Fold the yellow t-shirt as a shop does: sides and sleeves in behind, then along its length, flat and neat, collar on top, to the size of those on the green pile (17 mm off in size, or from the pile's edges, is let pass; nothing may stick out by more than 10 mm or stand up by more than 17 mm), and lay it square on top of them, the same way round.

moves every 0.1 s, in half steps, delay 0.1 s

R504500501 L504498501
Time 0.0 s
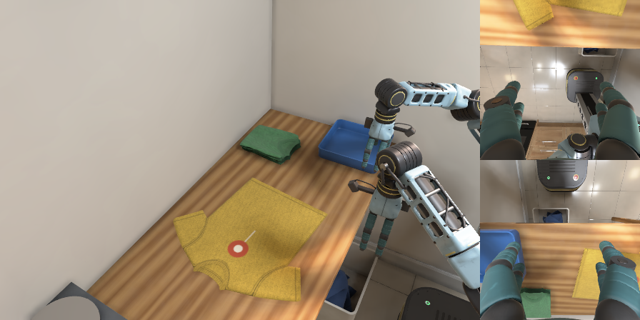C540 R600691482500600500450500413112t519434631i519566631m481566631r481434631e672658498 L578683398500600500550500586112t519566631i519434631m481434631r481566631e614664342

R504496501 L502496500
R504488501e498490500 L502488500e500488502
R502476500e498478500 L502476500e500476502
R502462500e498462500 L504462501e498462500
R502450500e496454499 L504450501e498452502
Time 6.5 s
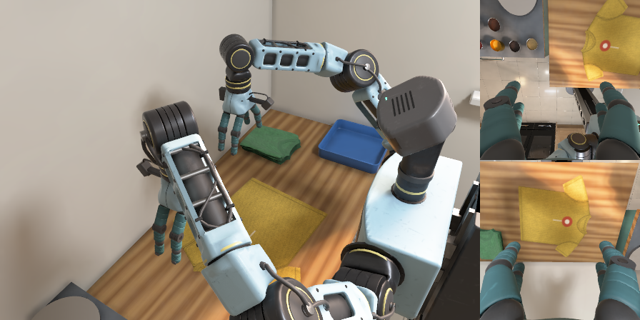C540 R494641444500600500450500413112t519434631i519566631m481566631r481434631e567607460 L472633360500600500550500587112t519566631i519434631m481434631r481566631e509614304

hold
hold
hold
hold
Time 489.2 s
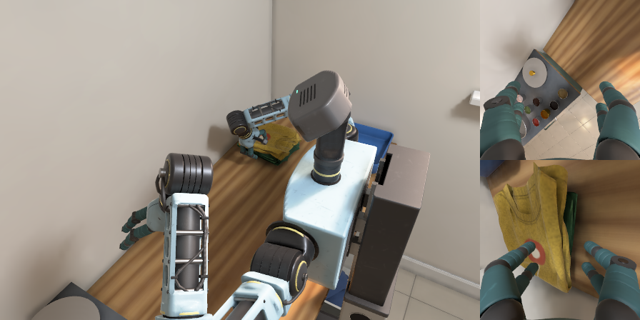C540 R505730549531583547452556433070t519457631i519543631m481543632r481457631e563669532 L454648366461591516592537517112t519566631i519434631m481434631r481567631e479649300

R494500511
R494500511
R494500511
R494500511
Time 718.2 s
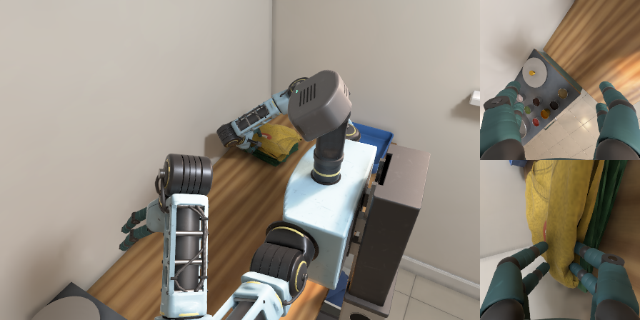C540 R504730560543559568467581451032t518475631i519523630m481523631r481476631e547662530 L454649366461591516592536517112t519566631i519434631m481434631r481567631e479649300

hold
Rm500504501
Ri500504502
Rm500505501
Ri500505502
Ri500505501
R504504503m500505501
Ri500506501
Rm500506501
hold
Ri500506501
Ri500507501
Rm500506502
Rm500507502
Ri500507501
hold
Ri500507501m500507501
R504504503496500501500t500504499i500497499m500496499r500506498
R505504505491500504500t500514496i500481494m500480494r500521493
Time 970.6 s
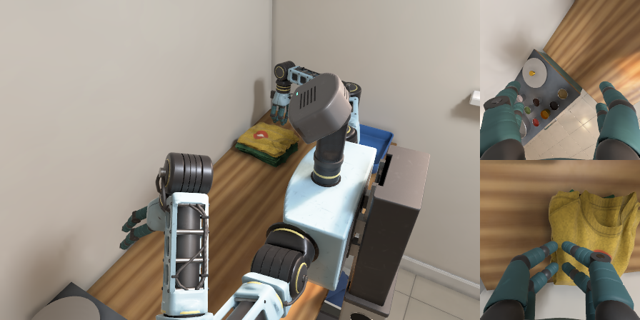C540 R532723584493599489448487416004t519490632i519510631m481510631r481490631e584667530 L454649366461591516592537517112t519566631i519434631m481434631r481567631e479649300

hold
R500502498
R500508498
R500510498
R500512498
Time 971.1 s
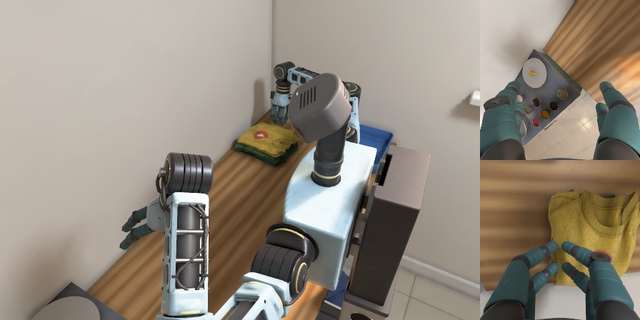C540 R532724584493599489448487416004t519490632i519510631m481510631r481490631e584667530 L454649366461591516592537517112t519566631i519434631m481434631r481567631e479649300

R500510498
R501510496
R499510496
R499510494
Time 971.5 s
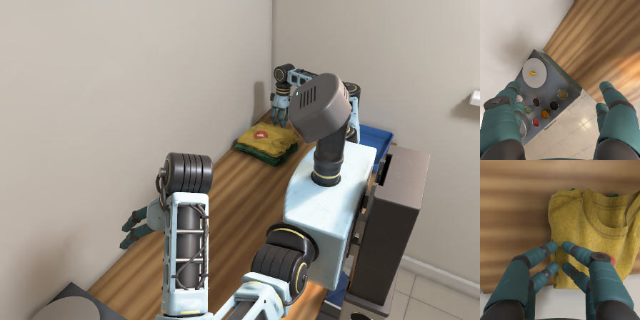C540 R532726583493599489448487416004t519490632i519510631m481510631r481490631e583668530 L454649366461591516592537517112t519566631i519434631m481434631r481567631e479649300

R499510496
R501510496
R501510496
R499510496
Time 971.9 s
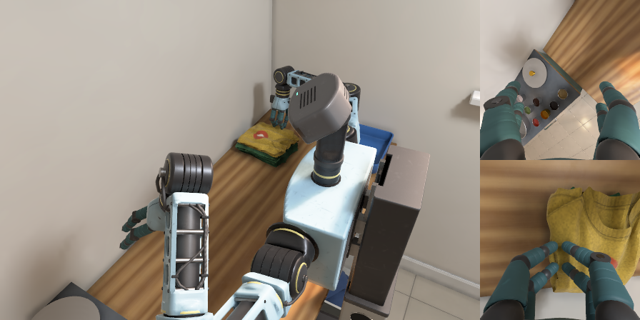C540 R532728583493599489448487416004t519490632i519510631m481510631r481490631e584668530 L454649366461591516592537517112t519566631i519434631m481434631r481567631e479649300

R499510496
R499510496
R499510494
R501510494
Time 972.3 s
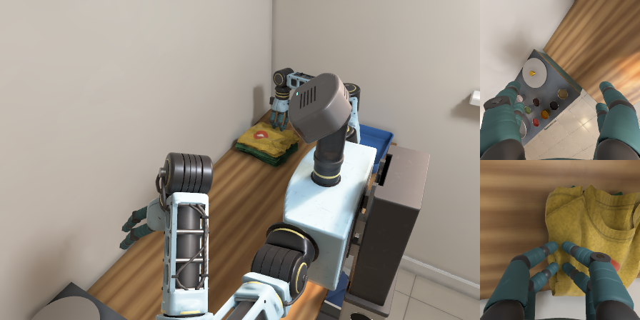C540 R531730582493599489448487416004t519490632i519510631m481510631r481490631e584668530 L454649366461591516592537517112t519566631i519434631m481434631r481567631e479649300

R501508496
R501506496
R500506498
R500506498
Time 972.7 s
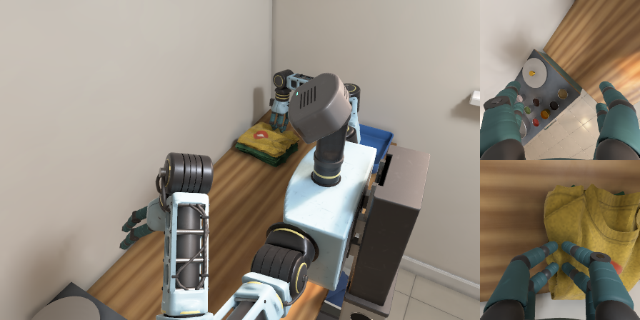C540 R531731582493599489448487416004t519490632i519510631m481510631r481490631e584668530 L454649366461591516592537517112t519566631i519434631m481434631r481567631e479649300

R500506498
R500506498
R500506498m500500501
R500504498t500500499i500500499
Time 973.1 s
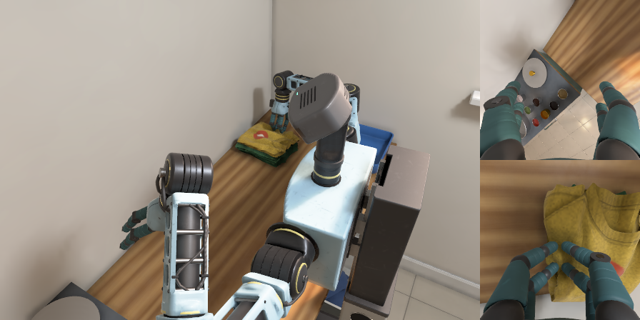C540 R531732582493599489448487416004t519490631i519510631m481510631r481490631e584668530 L454649366461591516592537517112t519566631i519434631m481434631r481567631e479649300

Rr500499500
Ri500501500
Rt500501500
Rm500501500
hold
R500504498m500502500
Ri500502501m500502501
R500506498
hold
Rm500502501
Rt500500501
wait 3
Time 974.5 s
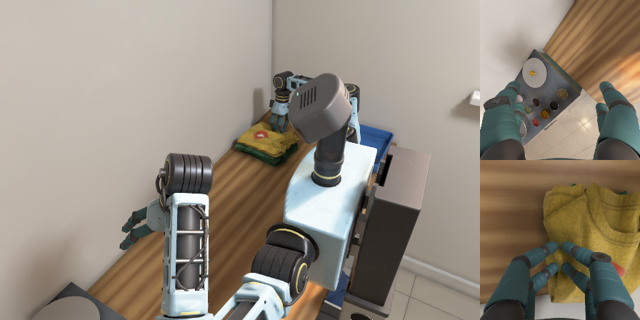C540 R531733582493599489448487416004t519490631i519510631m481510631r481490631e583669530 L454649366461591516592537517112t519566631i519434631m481434631r481567631e479649300

Rt500499500m500503501
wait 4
Ri500503502
hold
hold
hold
Rt499500500
Ri500503501
hold
hold
R500502498
Rr500499501
R500500498t501499499
R500498498
R500494498
R500492498
R502488498t500499500i500499499m500499500r500503499
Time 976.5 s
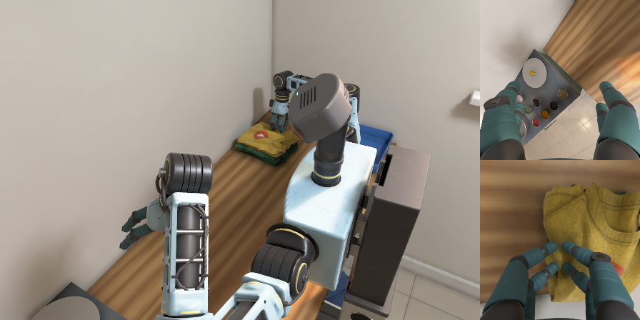C540 R531732582493599489448487416005t519489630i519510632m481511631r481489632e584669530 L454649366461591516592537517112t519566631i519434631m481434631r481567631e479649300

R502488498t500503499i500491496m500492497r500509496
R502486498t500508497i500484493m500485493r500516493
R500486498t500511495i500481490m500481490r500519490
R500486498t500508496i500486493m500483491r500516491
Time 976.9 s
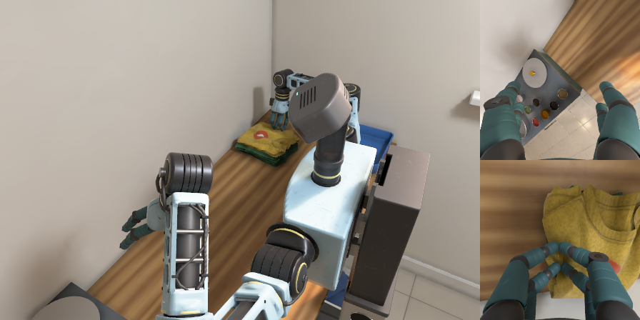C540 R531730582493599489448487416000t519492629i519504629m481508630r481493630e584668530 L454649366461591516592537517112t519566631i519434631m481434631r481567631e479649300

R500486498t500506497i500490495m500486493r500513493
R502484498t500505498i500492496m500488494r500512494
R502482498t500504499i500493497m500489495r500511495
R502478498t500498502i500507502m500502501r500496501
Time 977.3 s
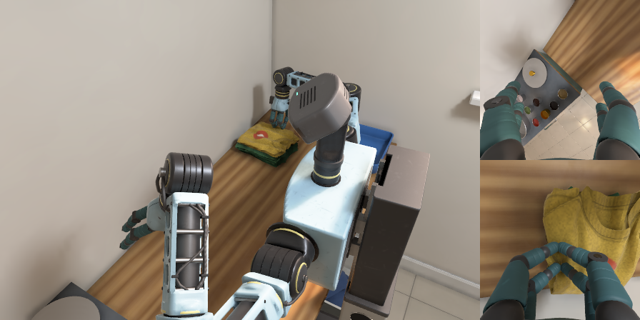C540 R531728582493599489448487416000t519492629i519504629m481508630r481493630e584668529 L454649366461591516592537517112t519566631i519434631m481434631r481567631e479649300

R500474498m500503501
R501474494i500506502r500495501
R502476490502500498500t500493501i500509502m500508501r500491501
R503478486t500482500i500519501m500518500r500481500
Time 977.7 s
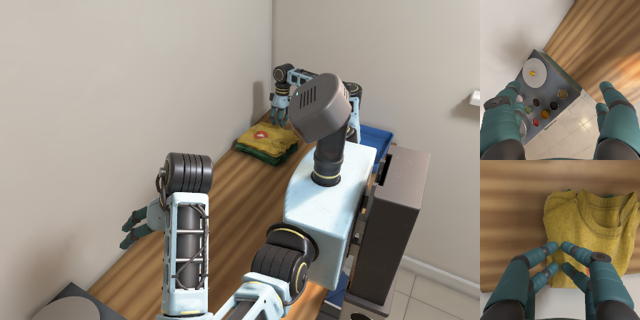C540 R531724582493599489448487416003t519490631i519510631m481510631r481490631e585667529 L454649366461591516592537517112t519566631i519434631m481434631r481567631e479649300

R501480482502500498500t500471500i500530500m500529500r500472500
R501478482502502498500t500464500i500537500m500536500r500464500
R501478482504502499500t500462499i500540499m500540499r500461499
R501476482t500467497i500536497m500536497r500464497
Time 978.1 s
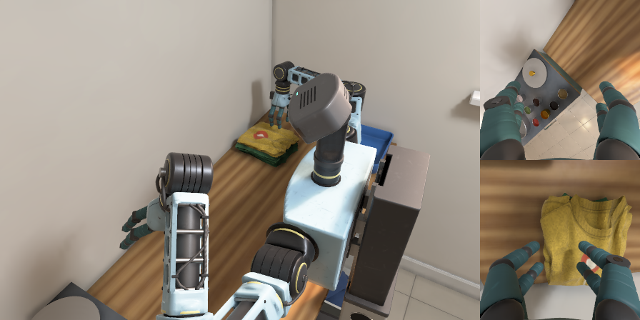C540 R531721579494599491447489416068t519457632i519541632m481540632r481459632e587666529 L454649366461591516592537517112t519566631i519434631m481434631r481567631e479649300

R502476480504500499500i500524496m500524496
R504474480
R504474480502500498500m500505498r500495498
R503476482502502498500
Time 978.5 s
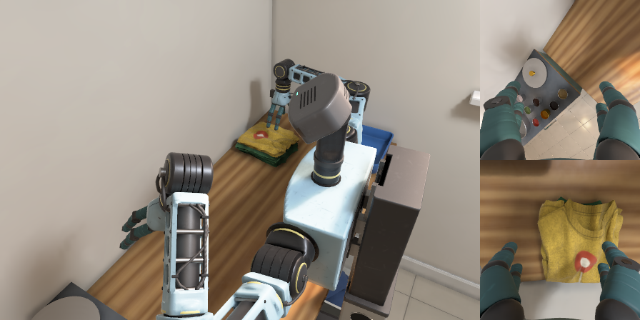C540 R532717576494600493447491416112t519430629i519569629m481569629r481431629e590666528 L454649366461591516592537517112t519566631i519434631m481434631r481567631e479649300

R504476480504502499500
R501476482504502499500
R501476482
R501476482502500498500
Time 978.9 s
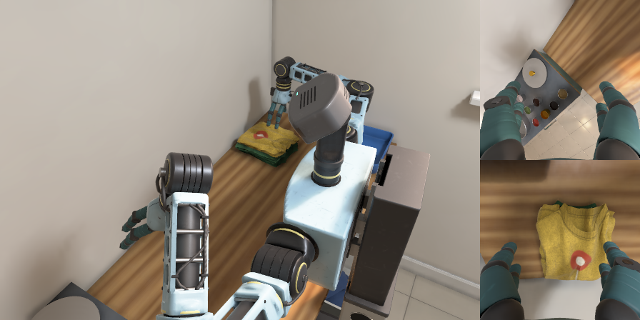C540 R532713573495600496446494416112t519430629i519570629m481570629r481430629e592665527 L454649366461591516592537517112t519566631i519434631m481434631r481567631e479649300

R501478482502500498500
R501478482502500498500
R503480484502500498500
hold
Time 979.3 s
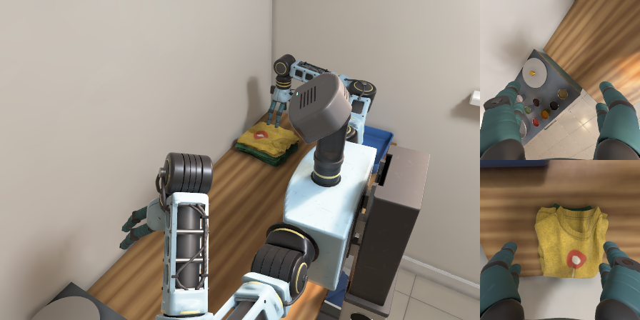C540 R532709571496600497446495416112t519430629i519570629m481570629r481430629e594664526 L454649366461591516592537517112t519566631i519434631m481434631r481567631e479649300

R503492494
hold
R500498498
hold
hold
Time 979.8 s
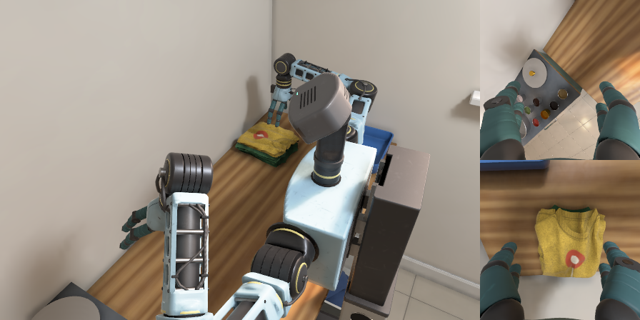C540 R532708570497600497446496416112t519430629i519570629m481570629r481430629e594664526 L454649366461591516592536517112t519566631i519434631m481434631r481567631e479649300

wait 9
R500500500t500512502i500489502m500489502r500512502
R497502504502500498500
R497504506i500491502r500509502
R495504507502500498500t500513500i500486501m500486501r500514501
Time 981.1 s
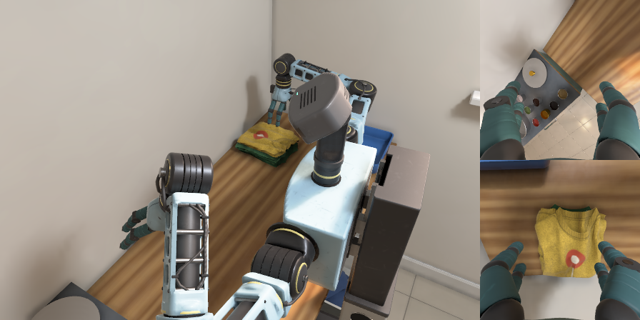C540 R532708570497600498446497416105t519440631i519562630m481562631r481439631e594664526 L454649366461591516592537517112t519566631i519434631m481434631r481567631e479649300

R495504507502500498500t500512500i500486500m500487500r500513500
R493506507504500499500t500512500i500487500m500487500r500512500
R493506507505498497500t500512500i500488500m500488500r500512500
R494508509t500512500i500487500m500488500r500512500
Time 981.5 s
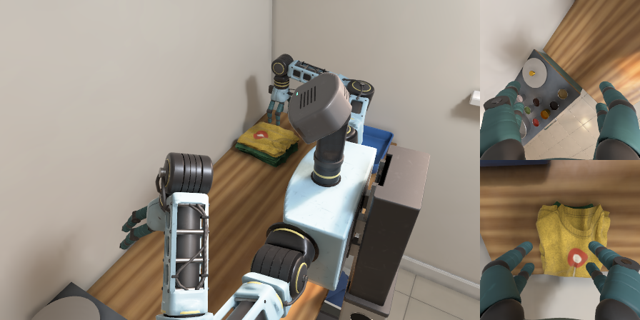C540 R530709572498600499446498416078t519454631i519548631m481548631r481452631e592664527 L454649366461591516592537517112t519566631i519434631m481434631r481567631e479649300

R494508509503498496500t500512500i500487500m500488500r500512500
R492508509504500499500t500512500i500488500m500488500r500512500
R492508509504500499500t500512500i500488500m500488500r500512500
R492508511505500497500t500512500i500488500m500488500r500512500
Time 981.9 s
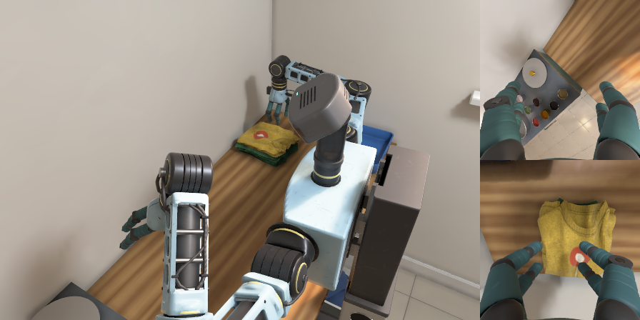C540 R529711574500600501447501415049t519469631i519534631m481535631r481465631e590665527 L454649366461591516592537517112t519566631i519434631m481434631r481567631e479649300

R492510511505498497500t500512500i500488500m500488500r500512500
R492512511505498497500t500512500i500488500m500488500r500512500
R494512511505498497500t500512500i500488500m500488500r500512500
R494512511505498497500t500505500i500488500m500488500r500512500
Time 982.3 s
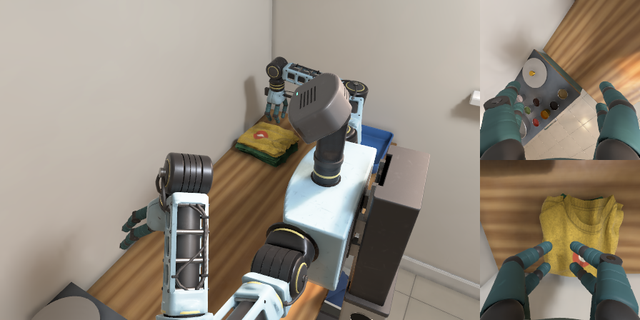C540 R528713576502600504447504415021t519483631i519521631m481521631r481479631e588665528 L454649366461591516592537517112t519566631i519434631m481434631r481567631e479649300

R492512509t500505500i500495500m500495500r500505500
R492512509505498497500i500495500m500495500r500506500
R494512509t500504499i500495498m500495498r500505498
R494512511t500511495i500483493m500483493r500517493
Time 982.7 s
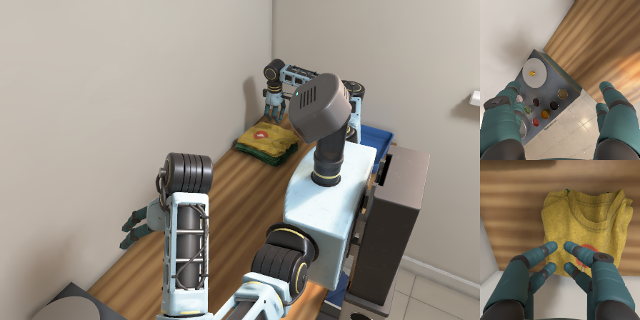C540 R526715578504600506448507415007t519489631i519512631m481513631r481487631e586666529 L454649366461591516592537517112t519566631i519434631m481434631r481567631e479649300

R494512509t500503499i500495498m500495498r500505498
R494512509t500497501i500502501m500502501r500498501
R494512509t500496502i500504502m500504502r500496502
R494514509
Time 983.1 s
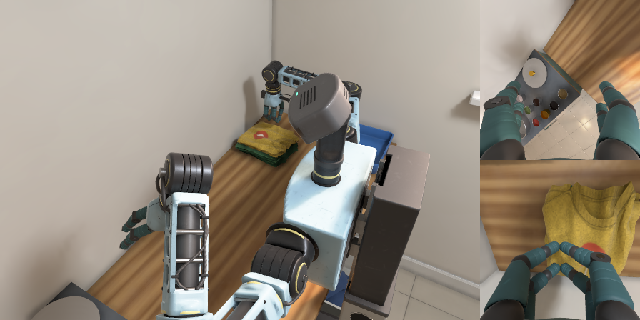C540 R525718580504600506449507415000t519491630i519508630m481508630r481492630e584667530 L454649366461591516592537517112t519566631i519434631m481434631r481567631e479649300

R495514507m500501501
R497514508
R497512508
R497512508
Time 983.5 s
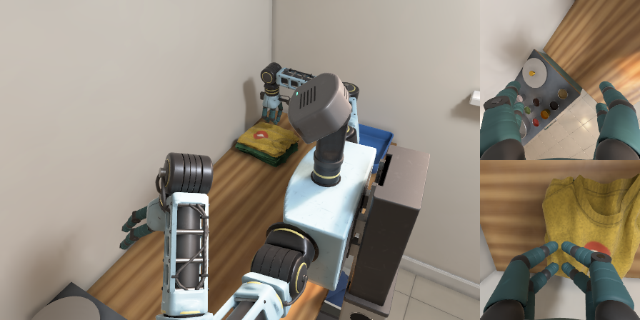C540 R524720582504600506449507415004t519490631i519510631m481510631r481490631e582667530 L454649366461591516592537517112t519566631i519434631m481434631r481567631e479649300

R497512506
R497510506
R497510504
R497510504
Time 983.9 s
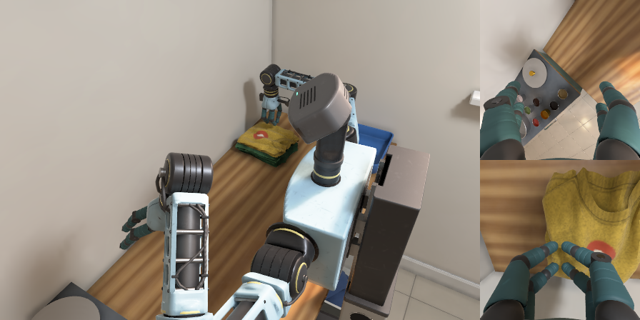C540 R523723583504600506449507415004t519490631i519510631m481510631r481490631e580668530 L454649366461591516592537517112t519566631i519434631m481434631r481567631e479649300

R499508504
R499506504
R500504502
hold
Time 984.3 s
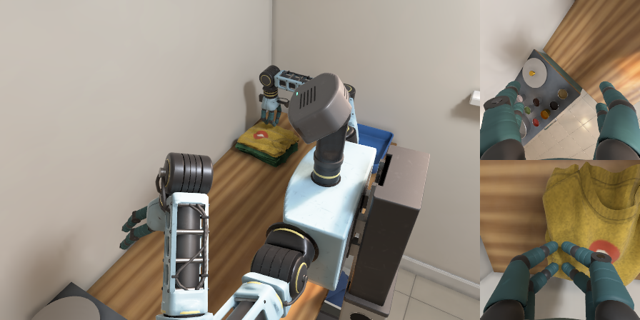C540 R523724584504600506449507415004t519490631i519510631m481510631r481490631e579669531 L454649366461591516592537517112t519566631i519434631m481434631r481567631e479649300

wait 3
R500500498
R501504496
R501506496
R500506498500500502500
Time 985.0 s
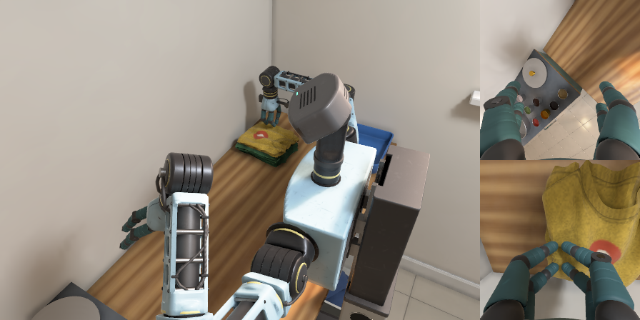C540 R523725584504600506449508415004t519490631i519510631m481510631r481490631e579669531 L454649366461591516592537517112t519566631i519434631m481434631r481567631e479649300

R500506498
R502508498
R502508498
R502508498
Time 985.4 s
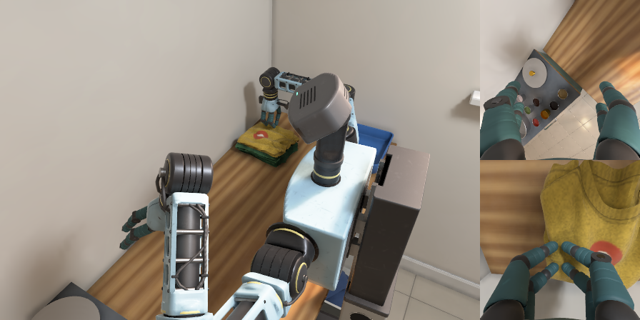C540 R523726584503600506449507415004t519490631i519510631m481510631r481490631e579669531 L454649366461591516592537517112t519566631i519434631m481434631r481567631e479649300

R502508500
R502510500
R504508503
R504508503
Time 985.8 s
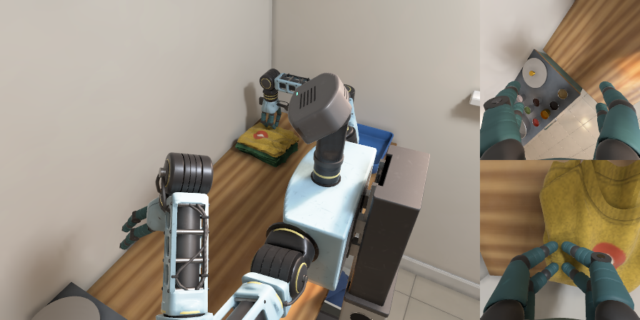C540 R523728584503600506449507415004t519490631i519510631m481510631r481490631e579669531 L454649366461591516592537517112t519566631i519434631m481434631r481567631e479649300

R504506503
R504506503
R505506505
R505506505
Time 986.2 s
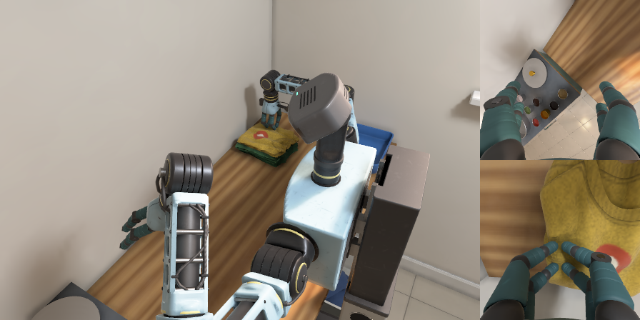C540 R523730585503600506449507415004t519490631i519510631m481510631r481490631e579670531 L454649366461591516592537517112t519566631i519434631m481434631r481567631e479649300

R506506503
R504504503
hold
hold
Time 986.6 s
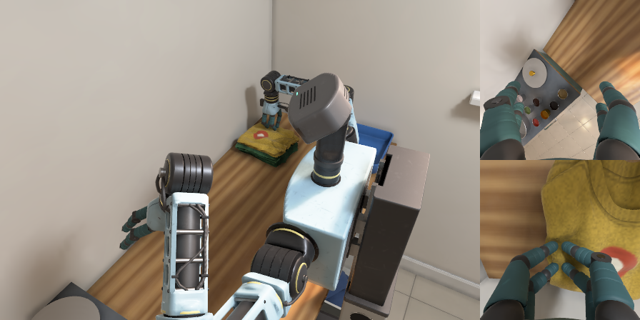C540 R524731586503600506449507414004t519490631i519510631m481510631r481490631e578670531 L454649366461591516592537517112t519566631i519434631m481434631r481567631e479649300

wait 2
R502496498
R502494500
R502492500
R502490500
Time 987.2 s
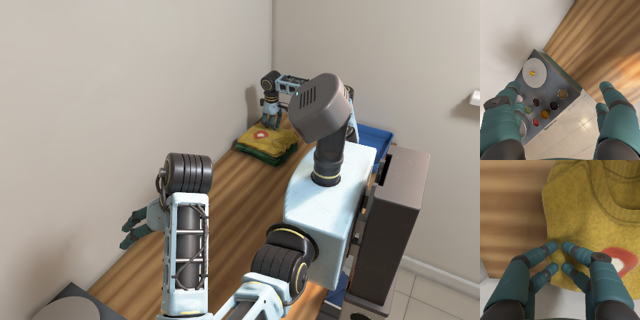C540 R524730586503600506449507415004t519490631i519510631m481510631r481490631e578670531 L454649366461591516592537517112t519566631i519434631m481434631r481567631e479649300

R502488498
R502484498
R500484498
R500482498
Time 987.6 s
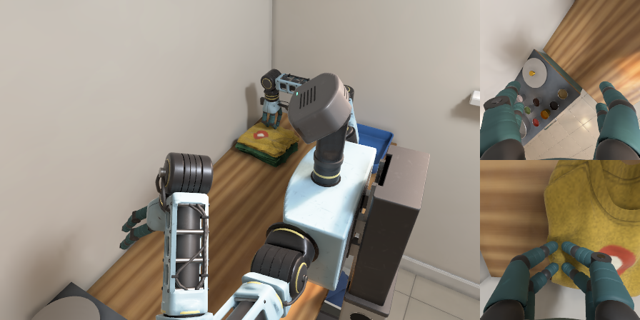C540 R524729586503600506449507415004t519490631i519510631m481510631r481490631e579670531 L454649366461591516592537517112t519566631i519434631m481434631r481567631e479649300

R504480499496500501500
R510478500493500505500
R514480503489500506500
R518482503486500508500
